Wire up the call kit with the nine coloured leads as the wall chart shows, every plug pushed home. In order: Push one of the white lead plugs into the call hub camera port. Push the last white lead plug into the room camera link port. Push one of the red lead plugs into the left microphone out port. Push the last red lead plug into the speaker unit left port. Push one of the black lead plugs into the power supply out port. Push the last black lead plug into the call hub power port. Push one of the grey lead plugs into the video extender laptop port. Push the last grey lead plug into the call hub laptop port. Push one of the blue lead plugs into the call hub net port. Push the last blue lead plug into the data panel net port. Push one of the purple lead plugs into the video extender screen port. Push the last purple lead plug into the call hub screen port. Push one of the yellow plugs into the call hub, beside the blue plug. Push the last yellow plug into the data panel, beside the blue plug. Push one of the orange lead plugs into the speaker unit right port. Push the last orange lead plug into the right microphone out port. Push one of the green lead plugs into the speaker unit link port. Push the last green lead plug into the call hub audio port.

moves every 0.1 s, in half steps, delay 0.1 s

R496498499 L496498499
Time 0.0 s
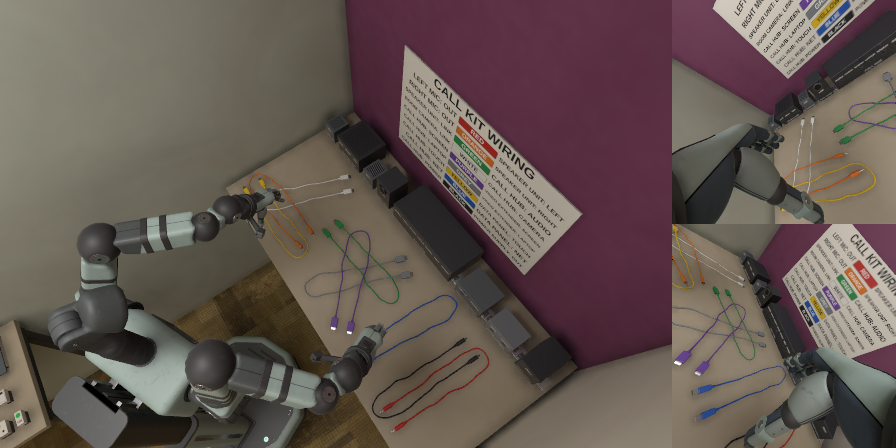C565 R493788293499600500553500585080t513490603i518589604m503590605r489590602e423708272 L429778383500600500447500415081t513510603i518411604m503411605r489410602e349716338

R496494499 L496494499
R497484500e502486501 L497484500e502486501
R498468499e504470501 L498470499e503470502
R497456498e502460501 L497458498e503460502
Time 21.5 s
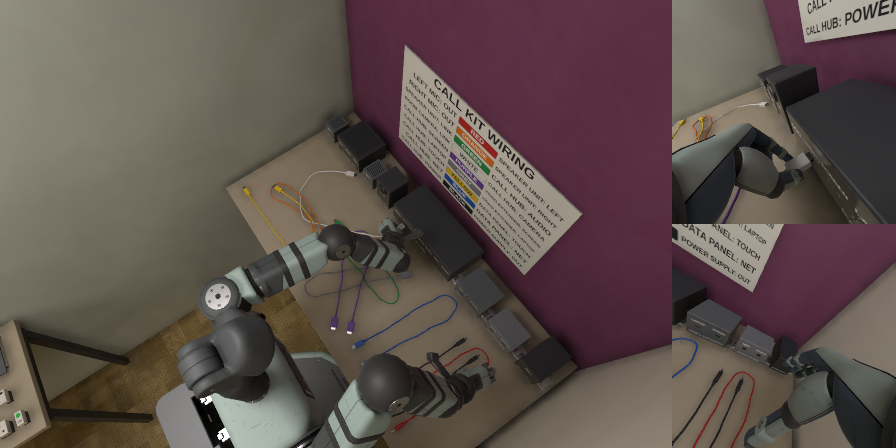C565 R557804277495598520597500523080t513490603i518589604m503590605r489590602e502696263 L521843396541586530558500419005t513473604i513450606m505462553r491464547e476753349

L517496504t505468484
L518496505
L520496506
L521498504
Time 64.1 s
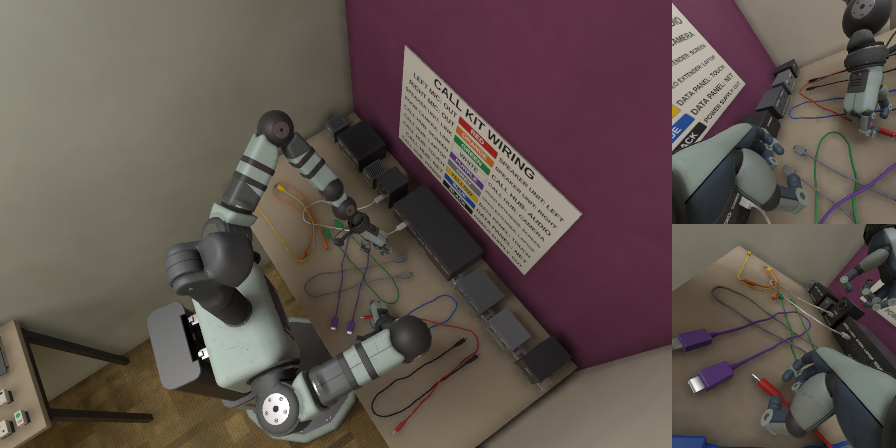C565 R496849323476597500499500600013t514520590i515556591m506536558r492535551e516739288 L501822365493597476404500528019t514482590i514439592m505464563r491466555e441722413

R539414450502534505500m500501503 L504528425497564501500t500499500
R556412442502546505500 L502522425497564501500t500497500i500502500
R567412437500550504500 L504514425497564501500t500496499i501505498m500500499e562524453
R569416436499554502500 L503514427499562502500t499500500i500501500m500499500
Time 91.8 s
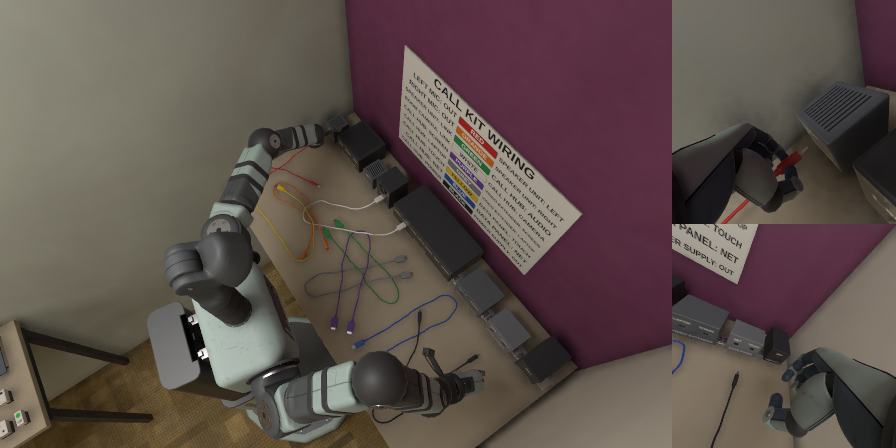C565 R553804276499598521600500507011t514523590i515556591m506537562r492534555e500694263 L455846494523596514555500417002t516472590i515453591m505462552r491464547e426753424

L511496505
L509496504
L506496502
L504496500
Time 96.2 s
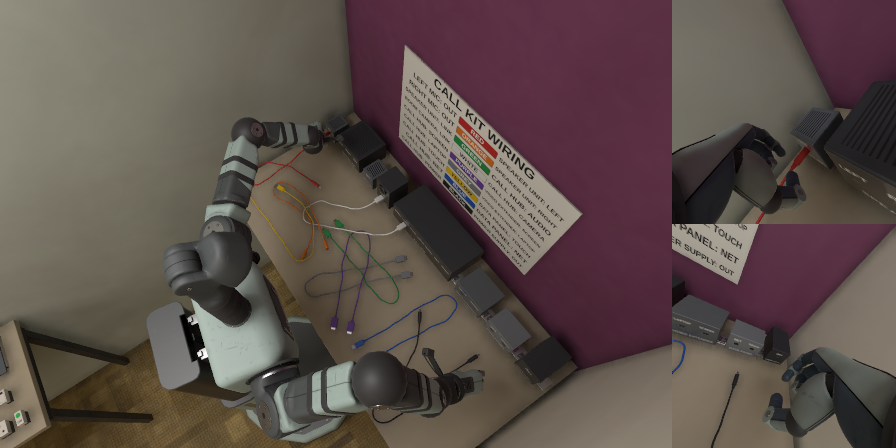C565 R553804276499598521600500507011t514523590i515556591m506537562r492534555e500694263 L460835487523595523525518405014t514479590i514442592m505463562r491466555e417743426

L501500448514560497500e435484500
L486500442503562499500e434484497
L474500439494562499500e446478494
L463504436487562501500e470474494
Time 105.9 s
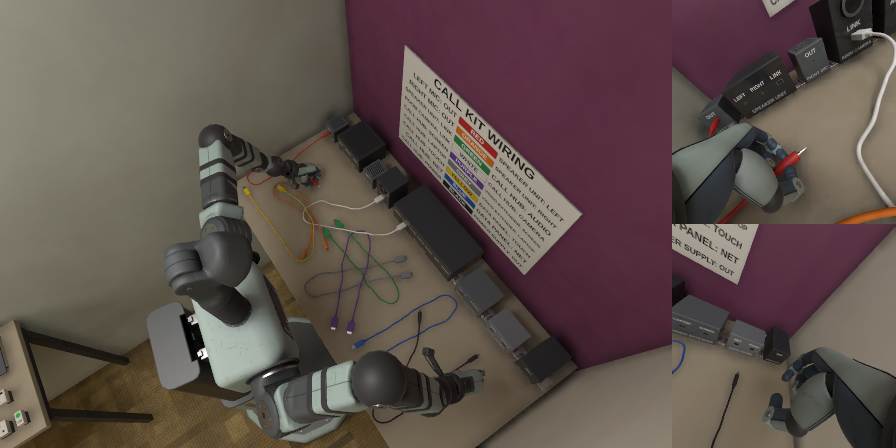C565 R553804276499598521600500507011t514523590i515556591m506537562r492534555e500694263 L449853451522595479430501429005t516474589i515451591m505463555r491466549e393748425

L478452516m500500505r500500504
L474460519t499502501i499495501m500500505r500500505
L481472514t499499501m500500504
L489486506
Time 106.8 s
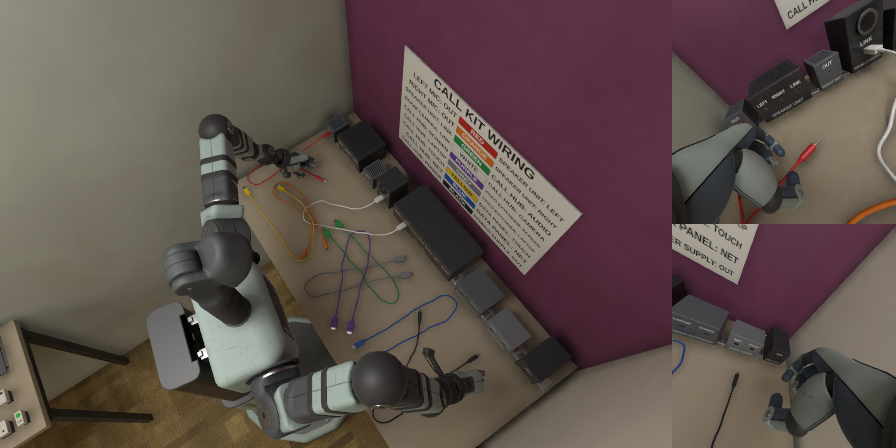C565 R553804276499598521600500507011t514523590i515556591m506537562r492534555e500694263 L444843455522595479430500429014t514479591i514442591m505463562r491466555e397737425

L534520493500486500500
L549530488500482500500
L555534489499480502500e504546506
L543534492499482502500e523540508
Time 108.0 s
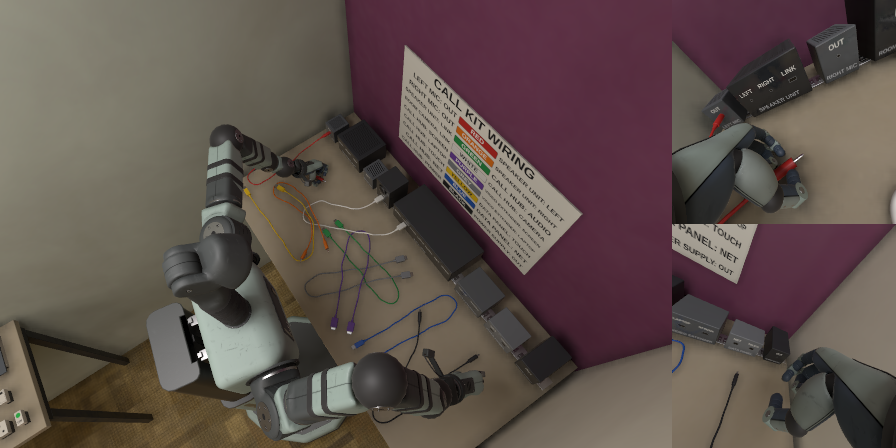C565 R553804276499598521600500507011t514523590i515556591m506537562r492534555e500694263 L455856455526595482443500418013t516479590i515443591m505463562r491466555e400749426

Li499499502
Lt497501501
Li499498502
L490506498t496501501
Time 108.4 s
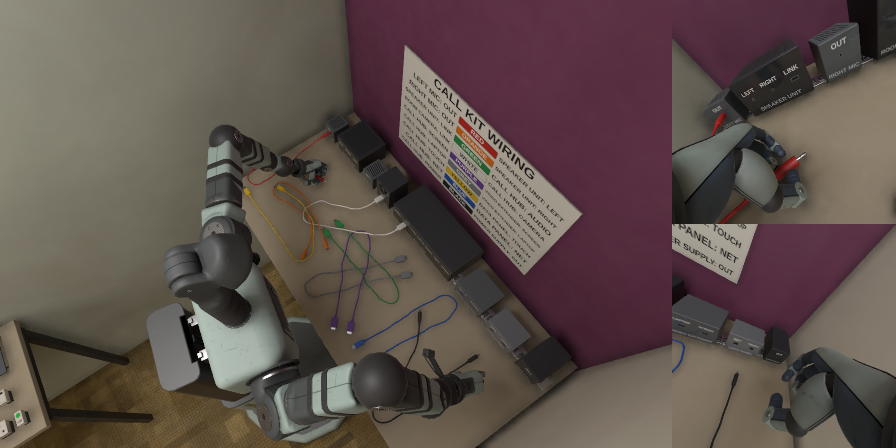C565 R553804276499598521600500507011t514523590i515556591m506537562r492534555e500695263 L455856456526595482443500418012t515478590i514444591m505463562r491466555e400750426

Lt498498501i500501501
Lt499496501i500504501
Lt500496500
Lt500496500i501505500
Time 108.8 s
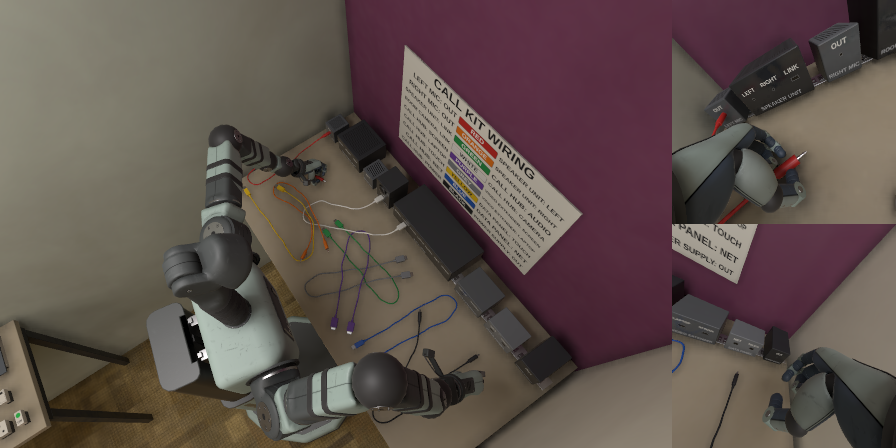C565 R553804276499598521600500507011t514523590i515556591m506537562r492534555e500695263 L454856456526595482443500418010t515477590i515446591m505463562r491466555e400749426

Li500505500
Li500504501
L494506498t499498501i500504501
Lt499503501i501504501
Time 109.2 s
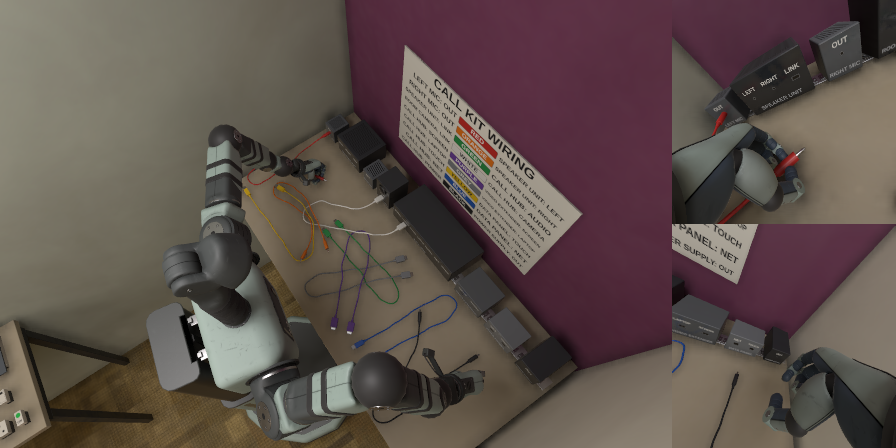C565 R553804276499598521600500507011t514523590i515556591m506537562r492534555e500695264 L454856456526595483443500418004t516474590i515451591m505463562r491466555e399749426

Lt499501500i500501500
Lt500494498i501505497m500500499r500500499
L493506495t500487495i502509494m500500497r500500497
Lt501485493i503512492
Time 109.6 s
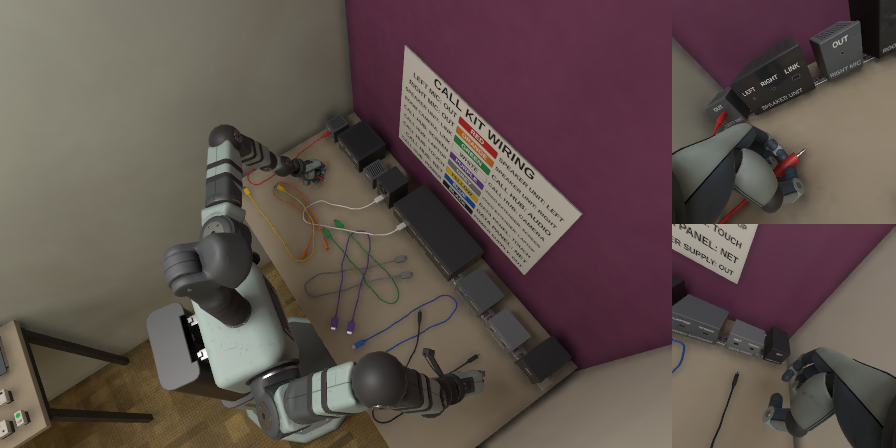C565 R553804276499598521600500507011t514523590i515556591m506537562r492534555e500695263 L454856456526595482443500418003t516474589i516453590m505463562r491466554e400750426

Li501511493m500500497
Lt501486494i500513493m500500497r500500498
Lr500500498
Lm500500497r500500498
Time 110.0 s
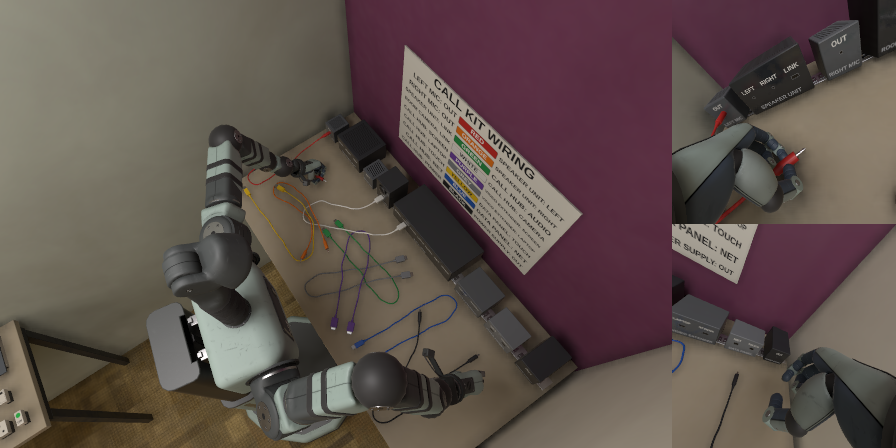C565 R553804276499598521600500507011t514523590i515556591m506537562r492534555e500695263 L454856456525595482443500418001t516472589i516454590m506463558r491466551e400750426

Lr500499498
hold
Lm500500498r500499498
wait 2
L494498498m500499498r500499499
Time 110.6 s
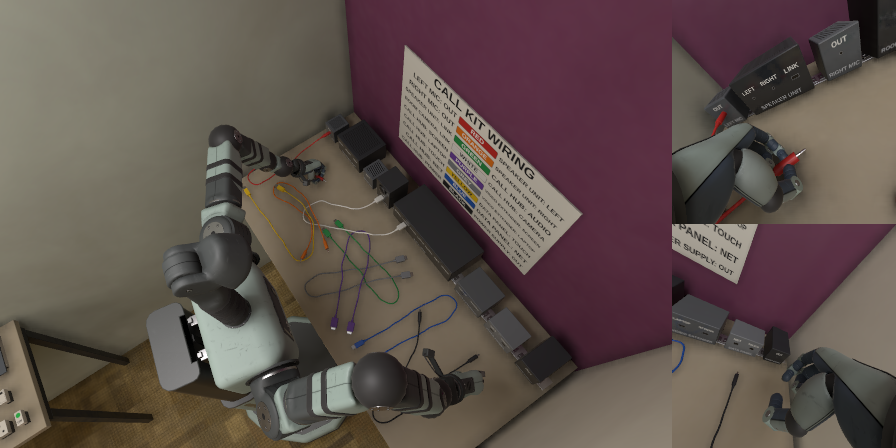C565 R553804276499598521600500507011t514523590i515556591m506537562r492534555e500695263 L454856456526595482443500418001t516472589i516454590m506463554r491465548e400750426

L496490498
L500468500500496500500
L506446502500490500500t501490496i502509495r500499499
L514436508500476500500t501495498i501505497
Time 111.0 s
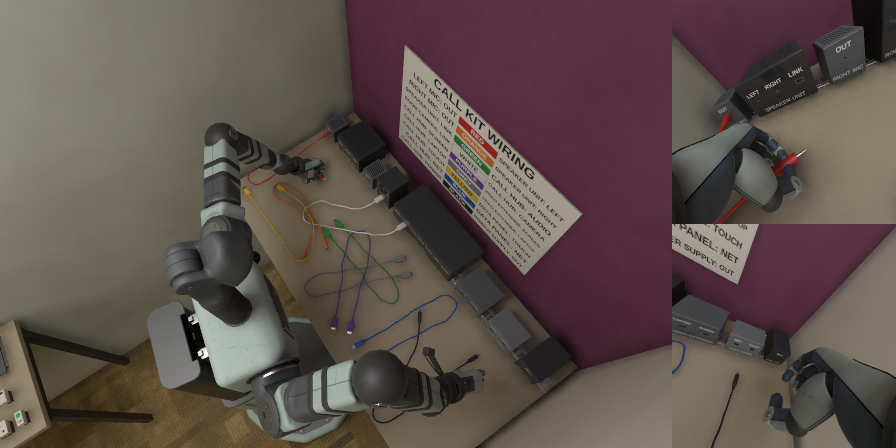C565 R553804276499598521600500507011t514523590i515556591m506537562r492534555e500694263 L454852457526595483445500416001t515472589i516453591m506462552r491464547e397747426

L521438516500462500500
L522452520500450500500t502494497i498507496
L516466522502442501500t502494498i500506497
L505480519502440501500
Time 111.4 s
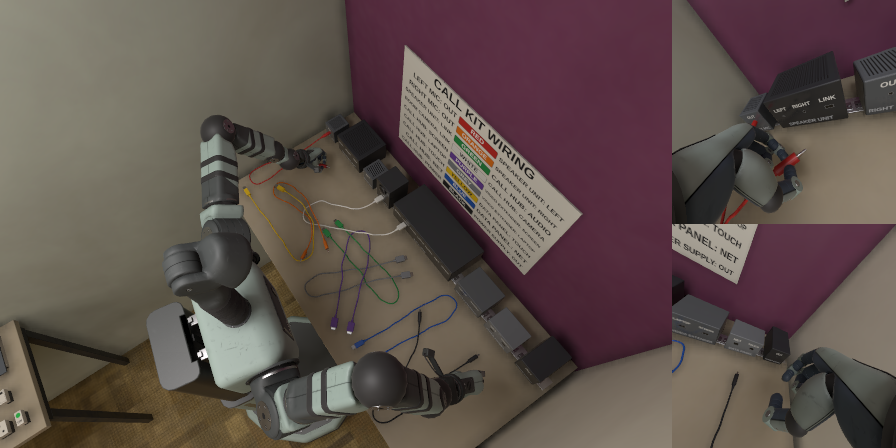C565 R553804276499598521600500507011t514523590i515556591m506537562r492534555e500694263 L458840461530595492474500404002t516472590i516453591m506462552r491463547e398738425

L492488514500440500500t501492497i502507496
L476494505500440500500t501491496i501509495
L463498499502440501500t501489495i501511493
L454506495501440503500t502488494i502512492
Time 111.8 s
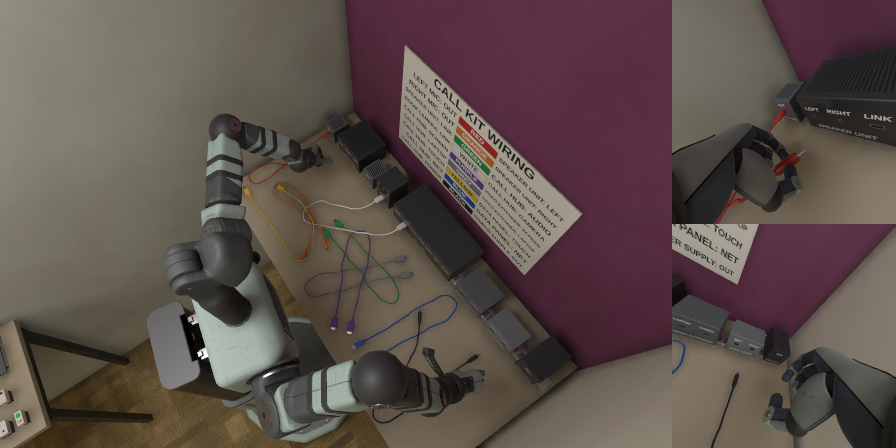C565 R553804276499598521600500507011t514523590i515556591m506537562r492534555e500694263 L456839464531595506519500402002t516472590i516453591m506462552r491463547e404738426

L453514493499444502500t502487493i503513491
L466524498500456500500t502486493
L484528506502470501500t501488494i502511493
L506526511502484501500t500493497i501507496
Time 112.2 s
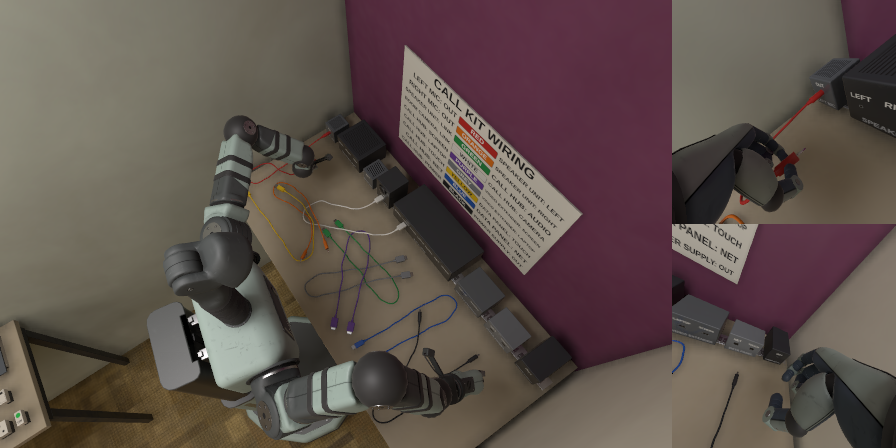C565 R553804276499598521600500507011t514523590i515556591m506537562r492534555e500694263 L448843465526595516553500415001t516471590i516453591m506462552r491463547e413741426

L520520515500494500500t500495498i501505497
L519510512
L513502506i501506497
L506498502
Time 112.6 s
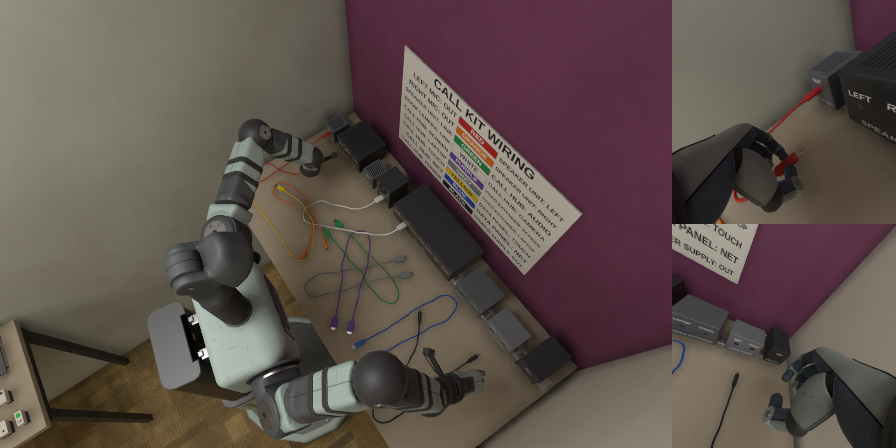C565 R553804276499598521600500507011t514523590i515556591m506537562r492534555e500694263 L451847468525595517557500418002t516472590i516453591m506462552r491463547e421744425

hold
hold
hold
L507496503499502502500
L517494512498502504500
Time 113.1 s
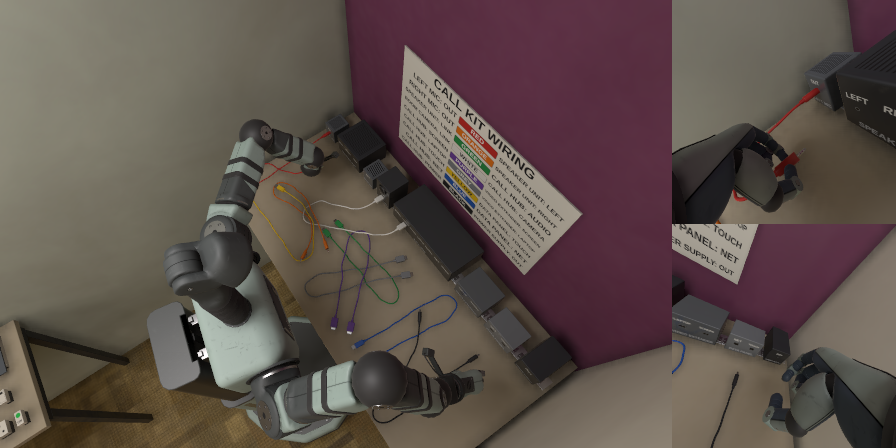C565 R553804276499598521600500507011t514523590i515556591m506537562r492534555e500694263 L452847468525595517557500418002t516472590i515453591m506462552r491463547e422745425

L527492518498504506500
L531492520498504506500
L526494516
L519496511
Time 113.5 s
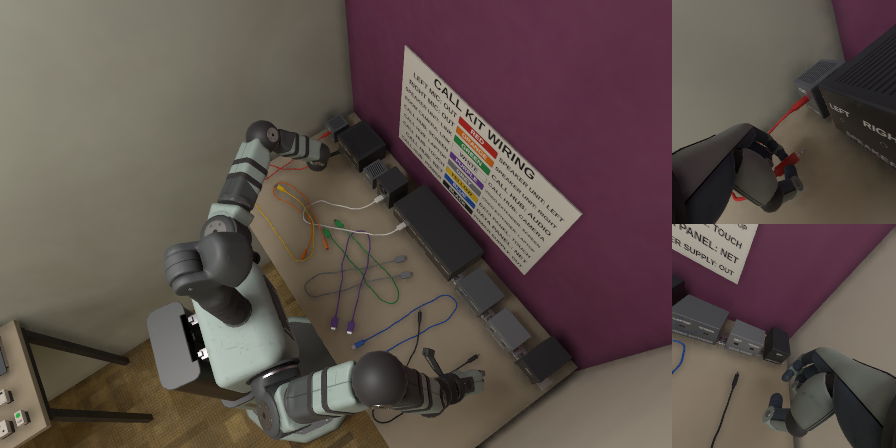C565 R553804276499598521600500507011t514523590i515556591m506537562r492534555e500694263 L457846472522596515555500416002t516472590i515453591m506462552r491463547e428745424

L508498506500500500500
hold
hold
hold
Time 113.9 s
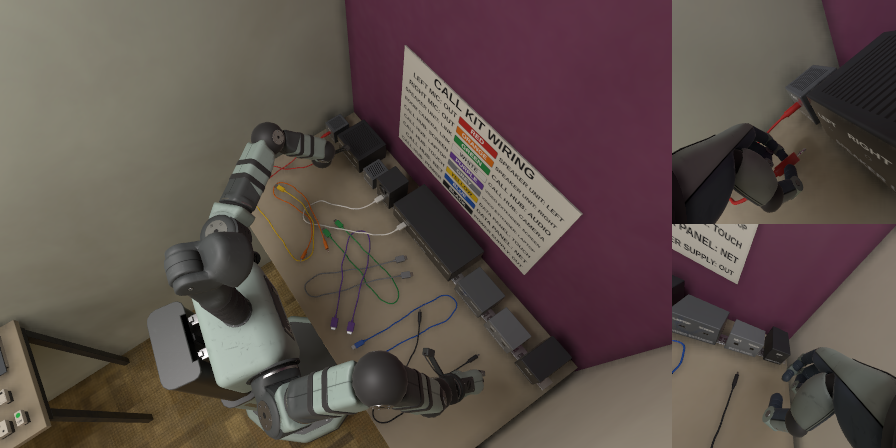C565 R553804276499598521600500507011t514523590i515556591m506537562r492534555e500694263 L460846474522597514554500416002t516472590i515453591m506462552r491463547e430746423

hold
L509496504
L519496511
L527498514500502500500
L529498515
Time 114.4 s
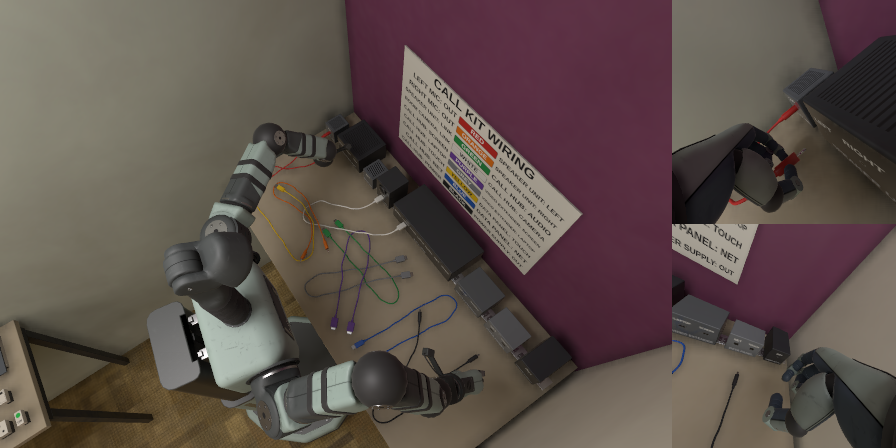C565 R553804276499598521600500507011t514523590i515556591m506537562r492534555e500694263 L462846475522596515555500416002t516472590i515453591m506462552r491463547e432747423

L525498513
L518496510
L512496507
L509498504
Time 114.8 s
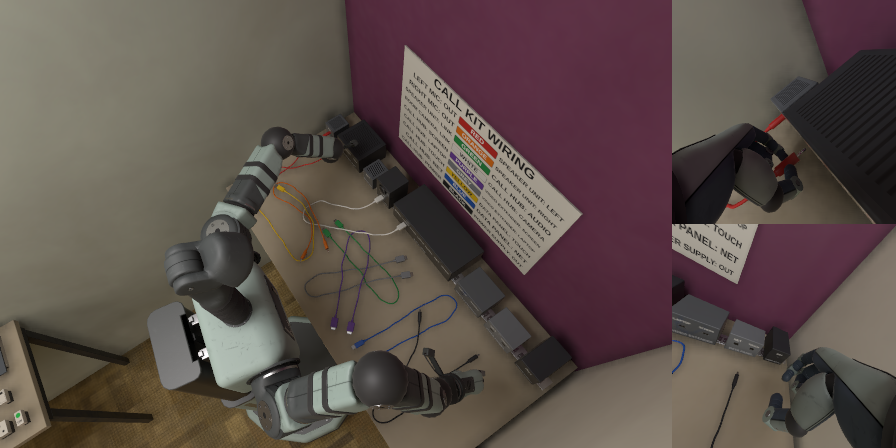C565 R553804276499598521600500507011t514523590i515556591m506537562r492534555e500694263 L468846478522597514554500416002t516472590i515453591m506462552r491463547e437749421

L506498502
hold
Lt502494497i502507496
Lt502492497i502508495
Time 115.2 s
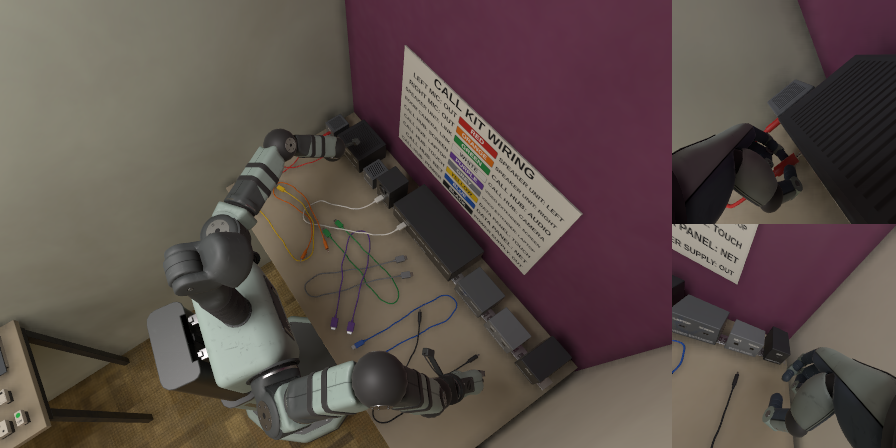C565 R553804276499598521600500507011t514523590i515556591m506537562r492534555e500694263 L469846479522597514554500416002t515472590i515453591m506462552r491463547e438750420

Lt502490496i502510494
Lt502489495i501511493
L503496499t502486493i502514491
L504496500t503485492i503514490
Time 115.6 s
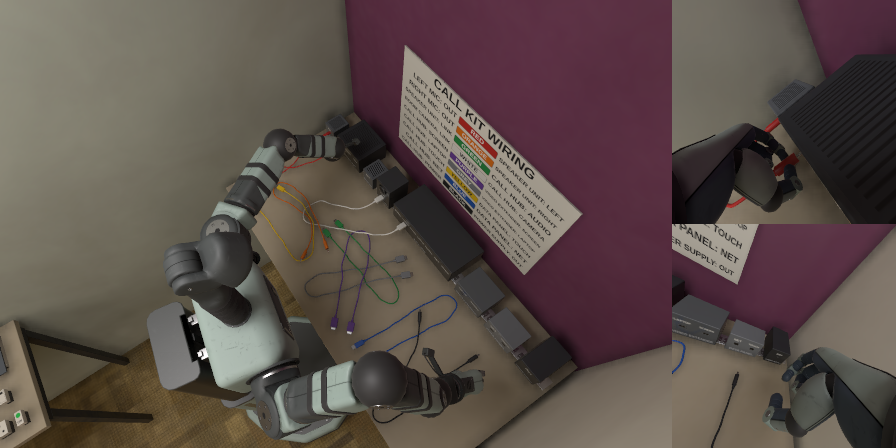C565 R553804276499598521600500507011t514523590i515556591m506537562r492534555e500694263 L469846479522597514554500416002t515472590i516453591m506462552r491463547e438750420

L507496499t503483491i503516490
L511496500
L513496501
L514496502
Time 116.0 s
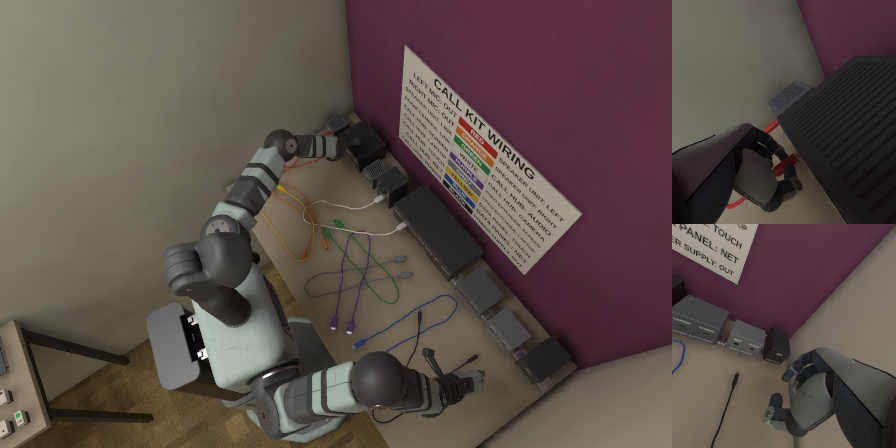C565 R553804276499598521600500507011t514523590i515556591m506537562r492534555e500694263 L469846480522597514554500416001t515471590i516453591m506462552r491463547e439750420

L516496503
L519496502
L521496502
L523496503
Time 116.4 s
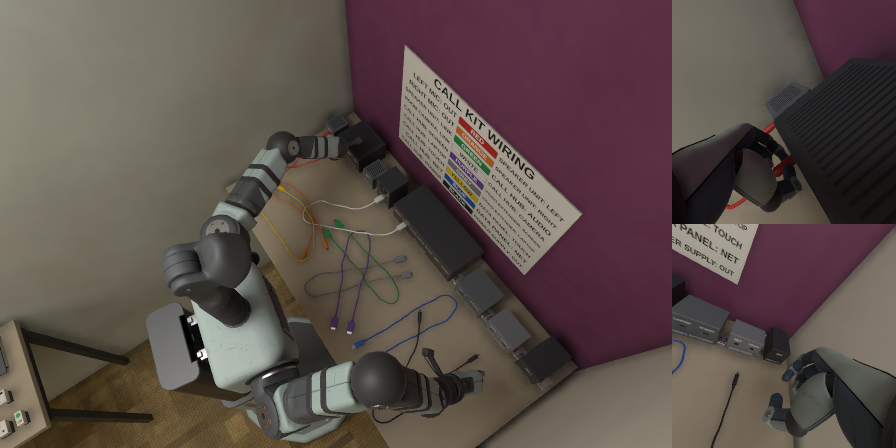C565 R553804276499598521600500507011t514523590i515556591m506537562r492534555e500694263 L470846480521597514554500416001t514471590i516453591m506462552r491463547e440751419

L525494502
L527494503
L525494502
Lt503484491
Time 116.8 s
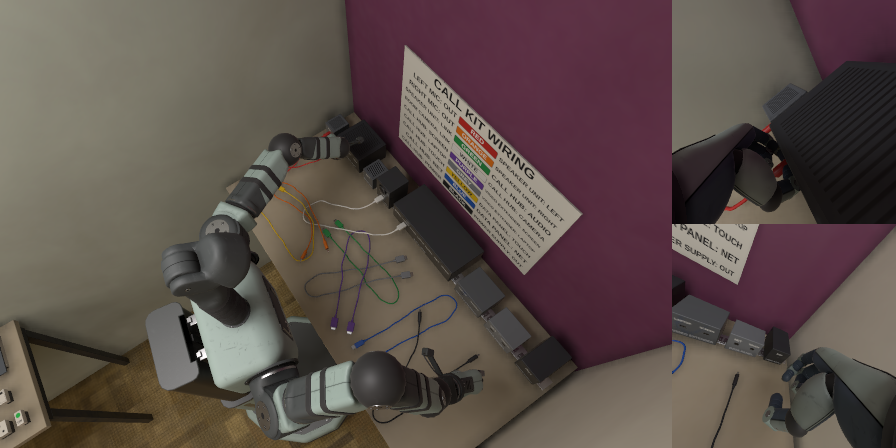C565 R553804276499598521600500507011t514523590i515556591m506537562r492534555e500695264 L472846481521597514555500416001t514471590i515453592m506462552r491463547e442753418

hold
hold
hold
R514512497502510501500t500498500i500502500 L518494499501502498500t503488494i503513492
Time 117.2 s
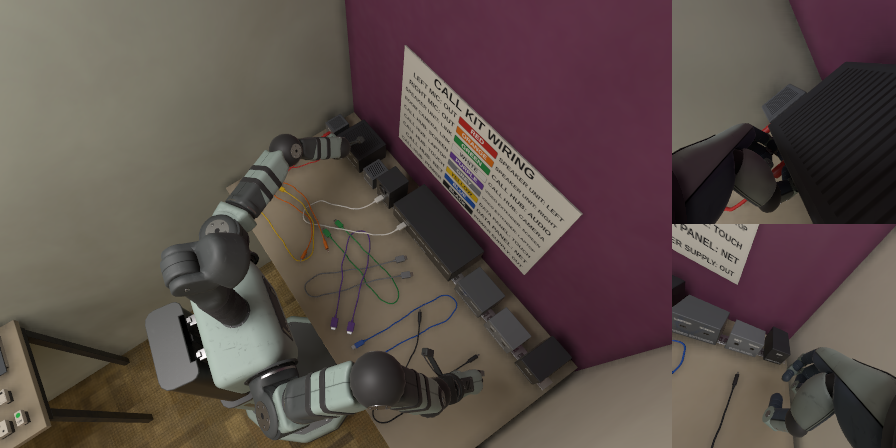C565 R553804276499598521600500507011t514523590i515556591m506537562r492534555e500695264 L472846481521597514555500416001t512470590i515453592m506462552r491463547e442753418

R530528496504522502500 L512492497500502500500t501496498i501505498
R551548494504538502500 L509492495497502501500t500501500i500501500
R561564494504552500500 L507494494497502503500i500500499
R556572502505560498500 L505496493t500502500i500500499
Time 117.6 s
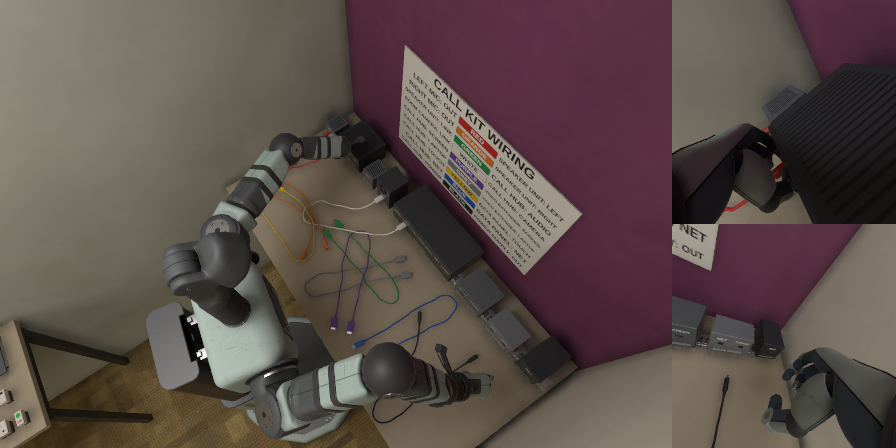C565 R561812275503597523599501485013t514521590i515558591m506537562r492534555e504700268 L472846481520597513554500416002t512471590i515450593m506462552r491463547e442752418

R542576509505564498500 L503496493498502504500
R522576520506564496500 L501492494498500504500t500504500i500500499
R502578531506566496500 L499490493497500503500t501506501i500496499m500501503r500501502
R483576539504564495500 L493480491t502504501i500495498m500501505r500501504
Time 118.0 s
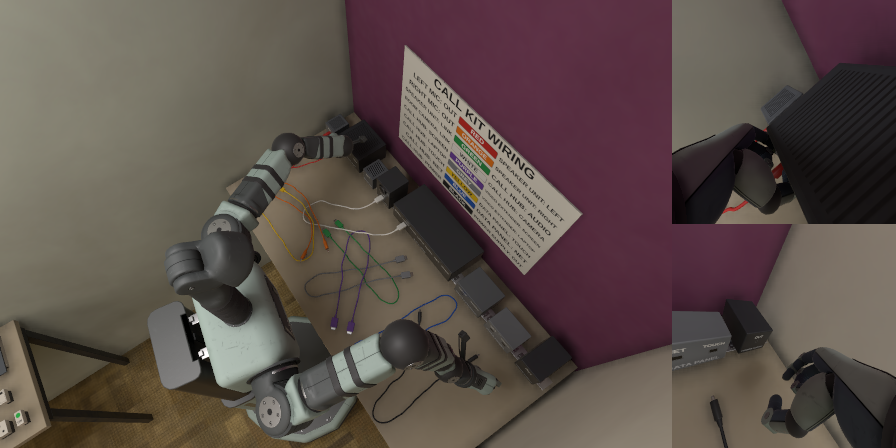C565 R570828279515596522582501442014t514521590i515558591m506537562r492534555e512716281 L473845480518598512554500416006t512474590i515448593m506462552r491463547e443752418

R471568542503558497500 L486470487499500502500r500501504
R470550535503544497500 L480454476502504501500i500499499m500500505r500501505
R477532523502530496500 L476442459501510498500m500500505r500501504
R487516510501514498500 L488430438502520494500i500501501r500501504e436434518
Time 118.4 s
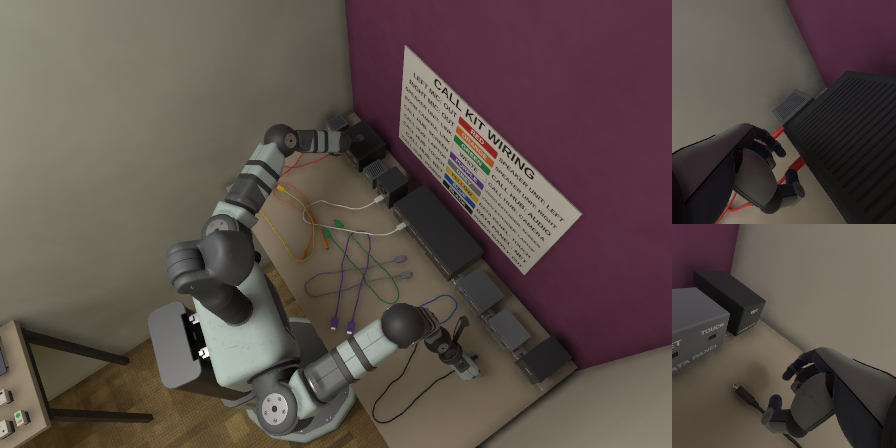C565 R565841287525595517554501416014t514521590i515558591m506537562r492534555e512732293 L470838477517598511552500414011t514477591i515444591m506463558r491465552e439745420

L506426422503530493500m500500503e432438512
R500500496500500500500 L523426412502538494500e444448504
L534430406501544498500
L540442402500546500500
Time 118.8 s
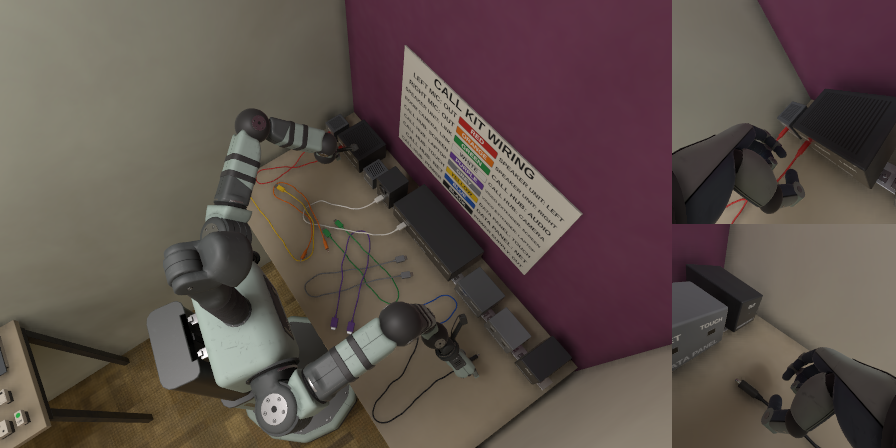C565 R564843288526595516551500414014t514521590i515558591m506537562r492534555e512735295 L473822460524597508530500405010t514477591i515445592m506463562r491466555e424731423

L542456398499548502500
R498498499 L544472393499552502500
L548484390499554502500
L549490388501554503500
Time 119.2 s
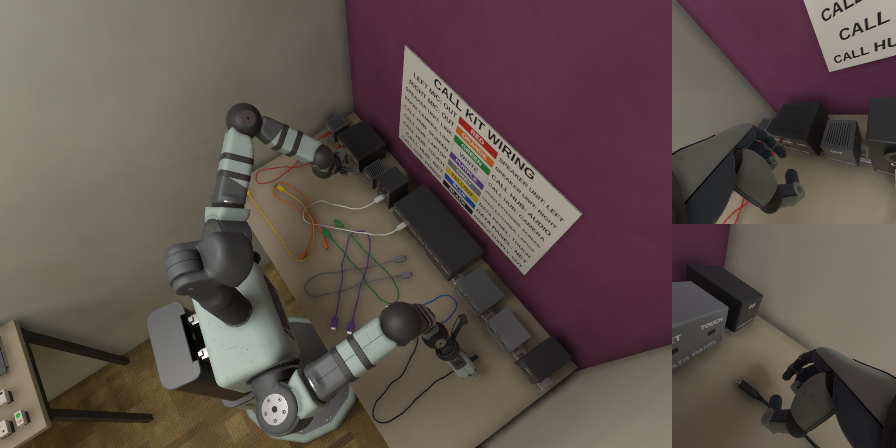C565 R564843288526595516551500414014t514521590i515558591m506537562r492534555e512735295 L482814438524597499492501400010t514477591i515445592m506463562r491466555e420723421

L547488387502554501500e529488489
L546480389500554500500e525488487
L545472391499552502500e527482483
L543466397501550503500e528478482
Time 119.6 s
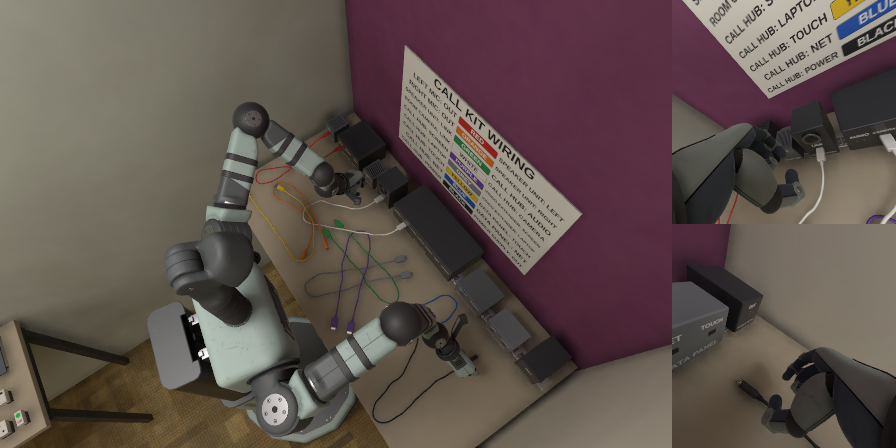C565 R564843288526595516551500414014t514521590i515558591m506537562r492534555e512735295 L493811414521597491453502412010t514477591i515445592m506463562r491466555e426719418

L540464404502546501500
L529472428500534500500
L519480452500522500500
L509490475499512502500
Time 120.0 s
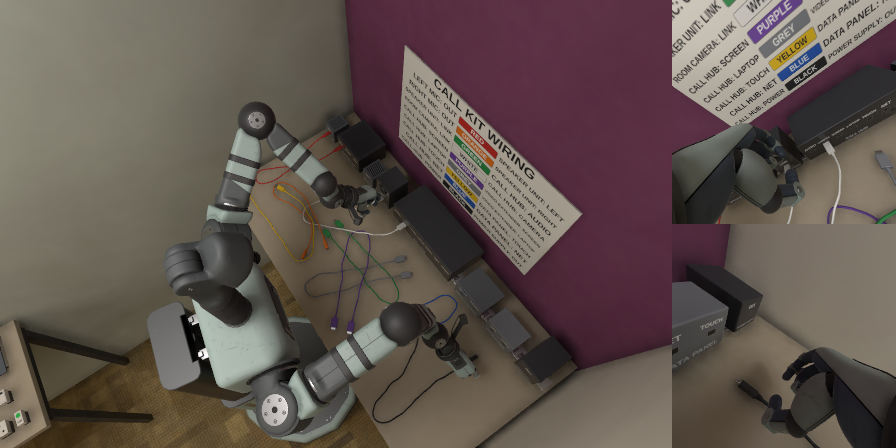C565 R564843288526595516551500414014t514521590i515558591m506537562r492534555e512735295 L500804395516598486429502429010t514477591i515445592m506463562r491466555e431714413

hold
hold
hold
hold
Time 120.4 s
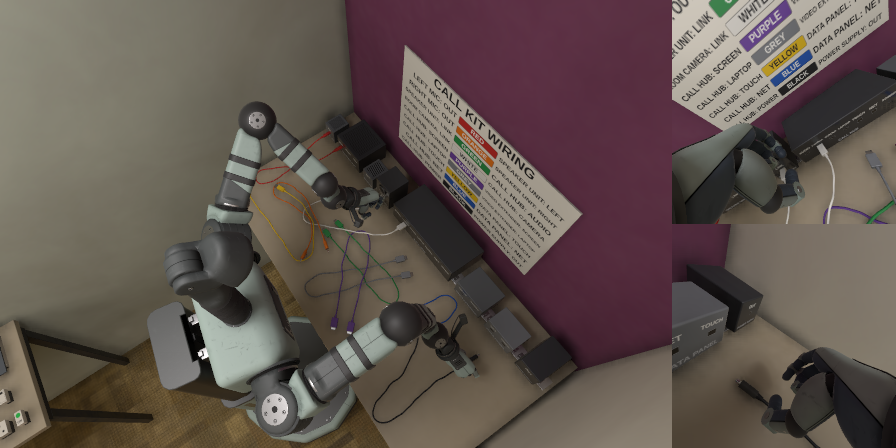C565 R564842288526595516551500414014t514521590i515558591m506537562r492534555e512735295 L501804394515598485427501432010t514477591i515445592m506463562r491466555e432713413

hold
R501498494
R501498492
hold
R499500497
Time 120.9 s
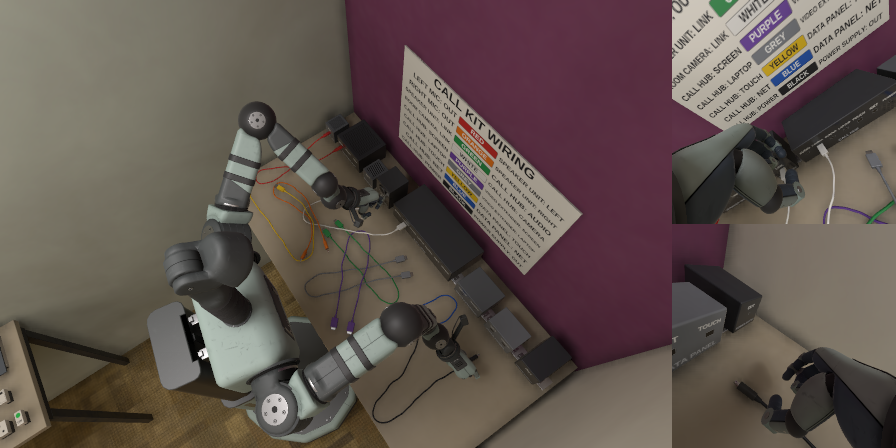C565 R565842287526595516551500414014t514521590i515558591m506537562r492534555e512735294 L501804394515598485427501432010t514477591i515445592m506463562r491466555e432713413

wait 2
R506510502
R516524509
R522538514500502500500
R522548514
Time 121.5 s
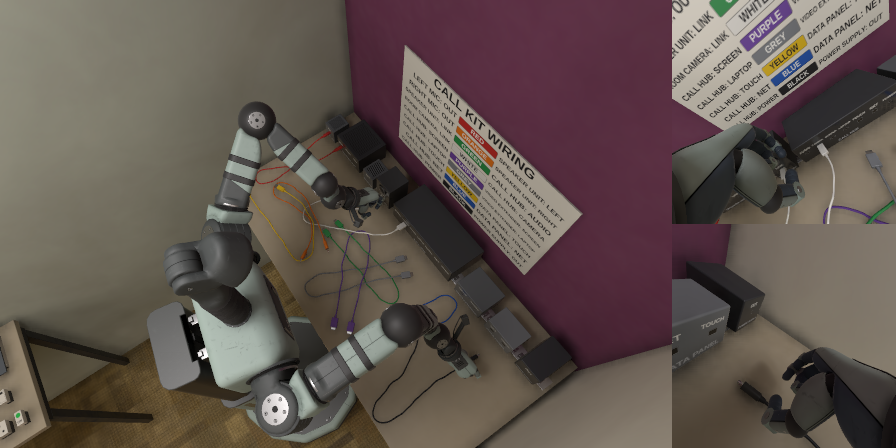C565 R566845288526595516551500414014t514521590i515558591m506537562r492534555e512738295 L501804394515598485427501432010t514477591i515445592m506463562r491466555e432713413

R516546509501502498500
R506536502
R500522500
R498510499
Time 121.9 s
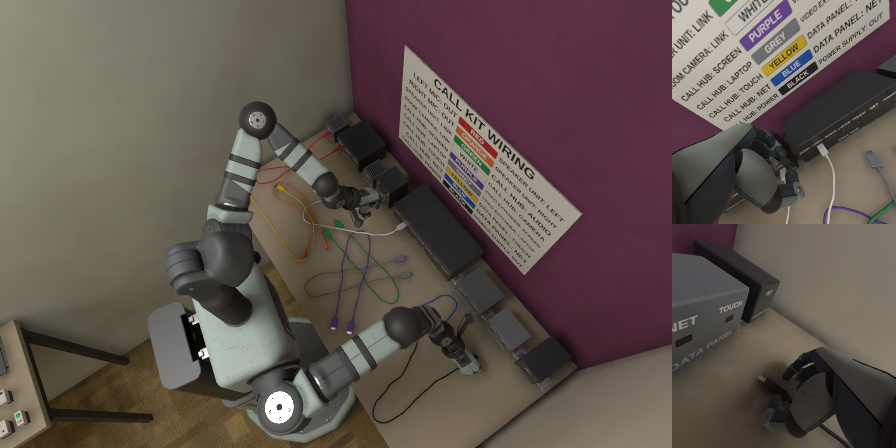C565 R570855291527595515550500413014t514521590i515558591m506537562r492534555e513750296 L501804394515598485427501432010t514477591i515445592m506463562r491466555e432713413

R499504497
R497502497
Ri499500500
Ri499500501
Rt500500501
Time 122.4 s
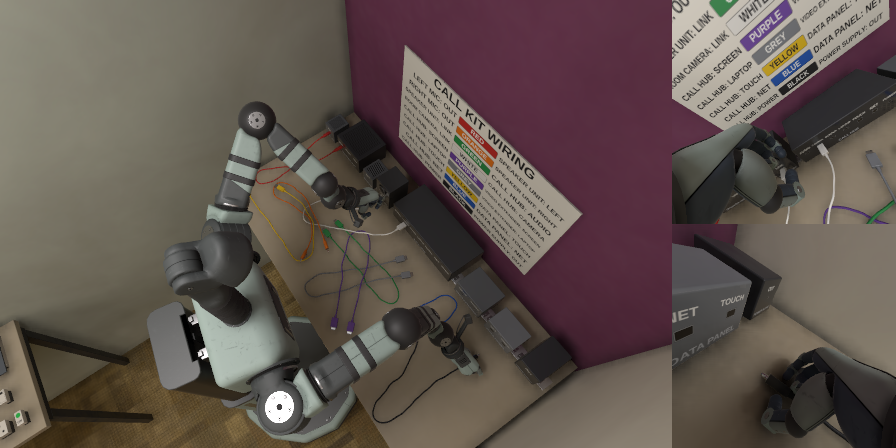C565 R570856291527595515550500413013t514521590i515557591m506537562r492534555e513752296 L501804394515598485427501432010t514477591i515445592m506463562r491466555e432713413

Rt500502501i500498501
R498500499t500505500i500496500
R498500499i500495500
Ri501495500
Rt500502500i501495500
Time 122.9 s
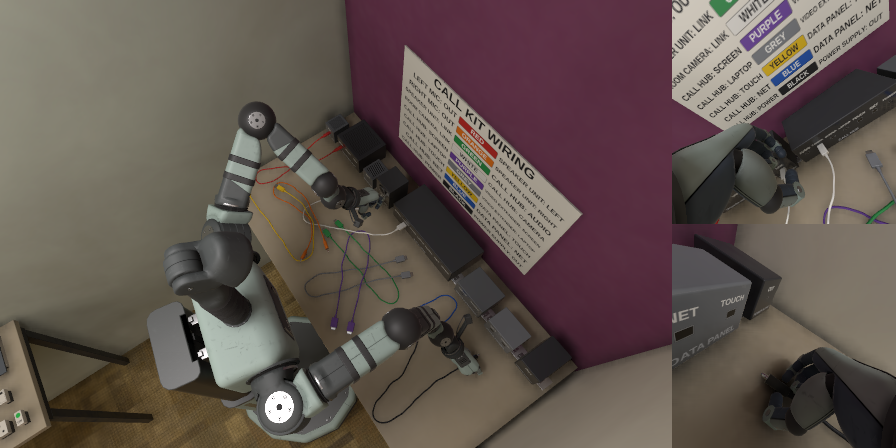C565 R570856291527595515550500413008t515524590i515554591m506537562r492534555e513752296 L501804394515598485427501432010t514477591i515445592m506463562r491466555e432713413

Ri501495500
Rt500502500i500495500
Rt500503500i500495500
Rt500502498i500497498
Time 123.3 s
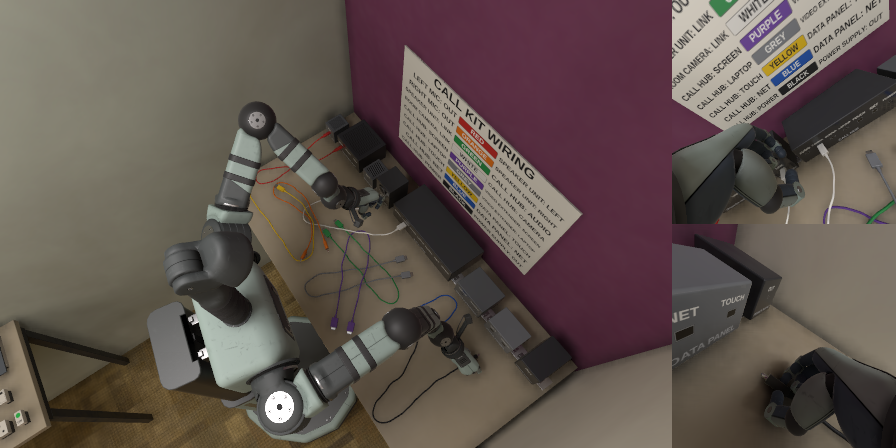C565 R570856291527595515550500413004t515526590i516549592m506537562r492534555e513751296 L501804394515598485427501432010t514477591i515445592m506463562r491466555e432713413

Rt501508496i502492495m500500498r500500498
Rt502514492i503487491m500500497
R499498497t501511495i502490494r500500497
Rt501508498i501493497m500500497
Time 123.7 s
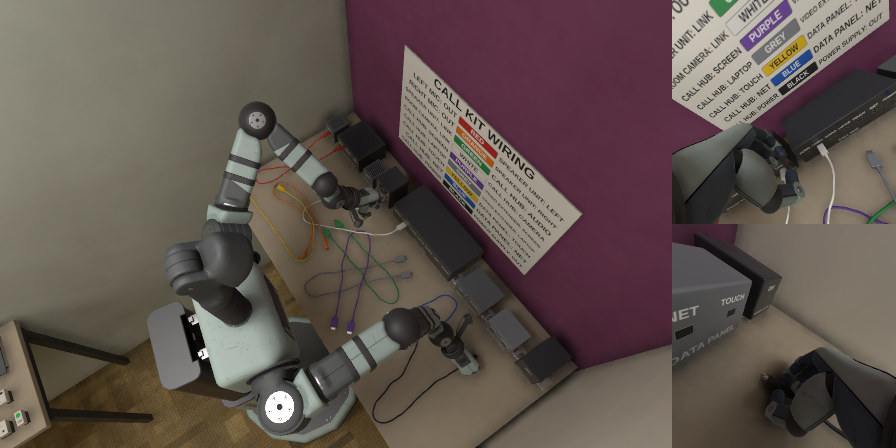C565 R570856291527595515550500413001t515528589i516547591m506537560r492534554e513752296 L501804394515598485427501432010t514477591i515445592m506463562r491466555e432713413

Rt501506498i501494497r500500498
Ri501494497m500500497r500500498
Rt501507497r500500498
R499492497m500500497r500500498
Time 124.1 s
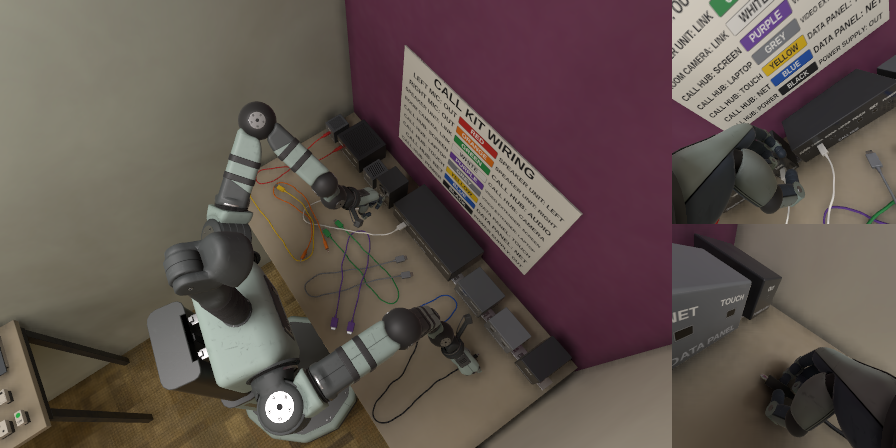C565 R570856291527595515550500413002t515528590i516547591m506537557r492534551e513751296 L501804394515598485427501432010t514477591i515445592m506463562r491466555e432713413

R499484497
R500464491m500500498r500501498
R502446479500498500500
R509438454
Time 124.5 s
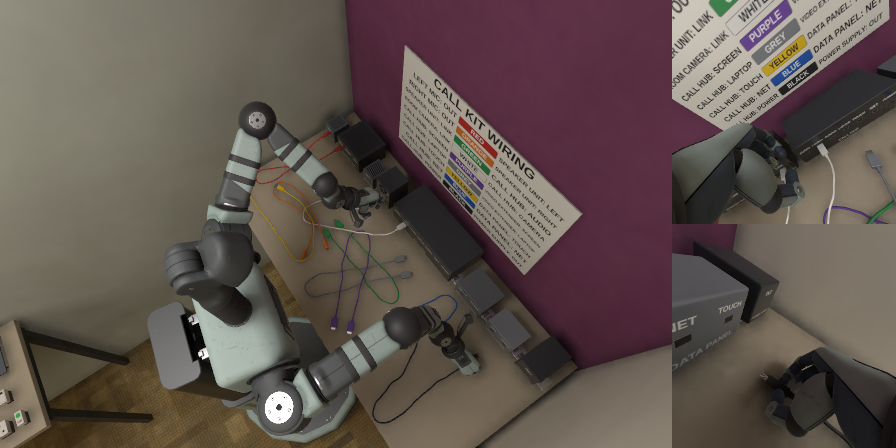C565 R570852290527595515550500413002t515528590i516547591m506537554r492534549e513747295 L501804394515598485427501432010t514477591i515445592m506463562r491466555e432713413

R516440428500496500500m500501499r500501499
R522460409
R526486405500496500500e520482450
R530510426500496500500e519512460
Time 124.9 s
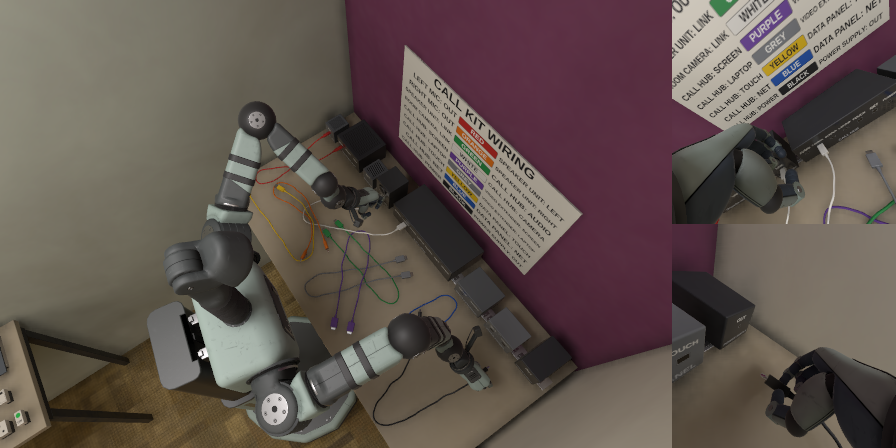C565 R573841277527595516552500414002t515528590i516547591m506538553r492535548e516735287 L501804394515598485427501432010t514477591i515445592m506463562r491466555e432713413

R533522455500496500500e516530474
R530526487
R526520509
R520510513
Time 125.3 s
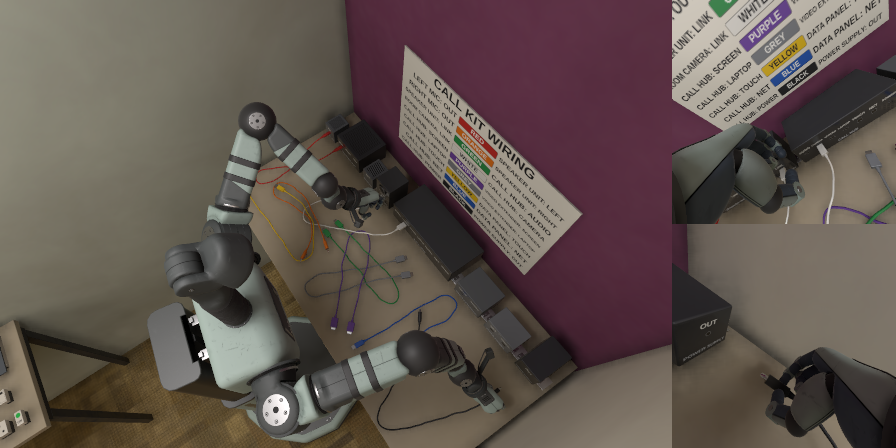C565 R580845266526595517554500416002t515528590i516547591m506538553r492536547e519739281 L501804394515598485427501432010t514477591i515445592m506463562r491466555e432713413

R511502509
R503500503
hold
hold
